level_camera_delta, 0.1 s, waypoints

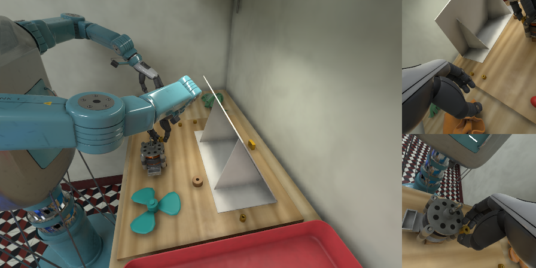R -145 434 560, -1 100 0, -93 -1 36, 20, tips 15 29 124, 23 64 126, 6 65 125. L -224 379 828, 0 100 0, -98 0 20, 32, tips 15 -23 124, 24 -71 125, 6 -70 125. Base. Camera 547, 0 60 80, 100 -1 0

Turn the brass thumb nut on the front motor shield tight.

R500501500500500500499t500502500i500497500m500498500 L500500500500500500501t500501501i500500500m500499500 B500500500
